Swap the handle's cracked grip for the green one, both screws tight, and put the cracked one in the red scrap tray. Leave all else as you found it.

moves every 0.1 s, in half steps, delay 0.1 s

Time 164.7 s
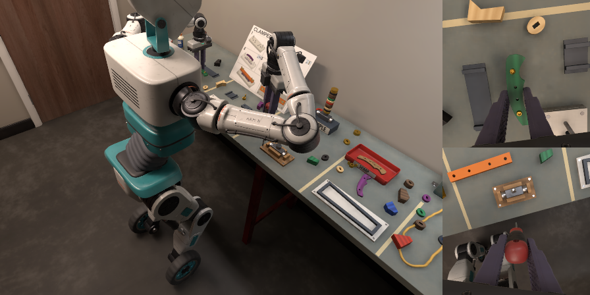C543 R551659466500600500528500404033e559619397 L482706620500600501426501433025e409638602

L519482396
L521484395
L522484397
L523484395497502500500
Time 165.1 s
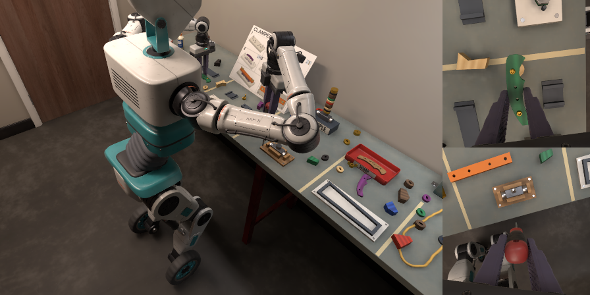C543 R551659466500600500528500404033e559619397 L487703597500600501425500434025e412638602

L523486395e538494499
L523488398
L525494397
L525500397498502501500
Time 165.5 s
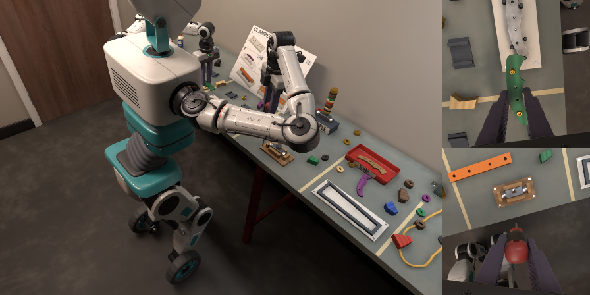C543 R551659466500600500528500404033e559619397 L492700574500600500425500434025e422638601

L523506398
L521512405
L519514423e552506484
L514514443499502498500
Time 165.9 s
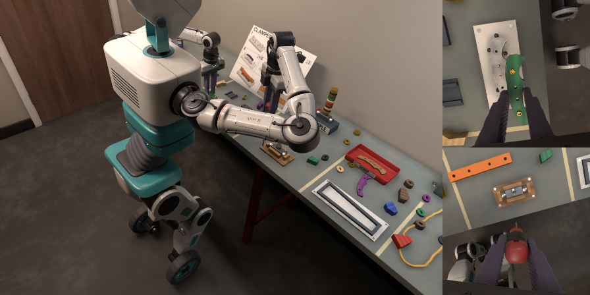C543 R551659466500600500528500404033e559619397 L497702556499600500424499435025e434640598

L510512465
L504512483
hold
hold
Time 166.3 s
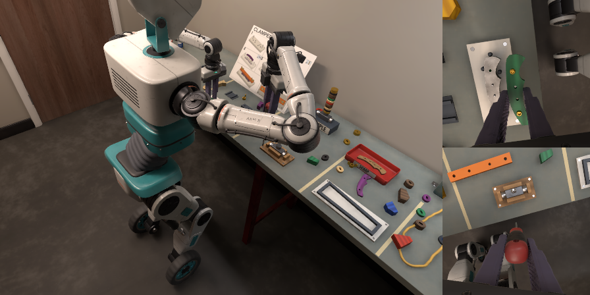C543 R551659466500600500528500404033e559619397 L499705549500600500423500436025e440641596

hold
L503500503
L508502506
L517506514
L524508519
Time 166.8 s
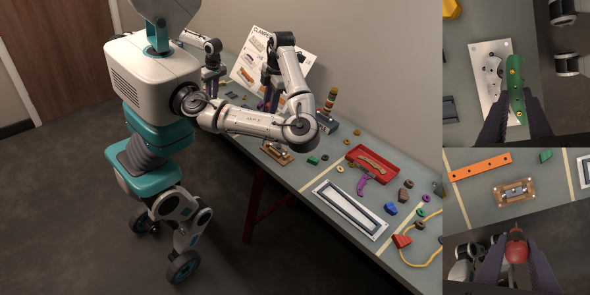C543 R551659466500600500528500404033e559619397 L500705550500600500424500436025e441641596

L527510522
L527510522
L521510519
L515510511
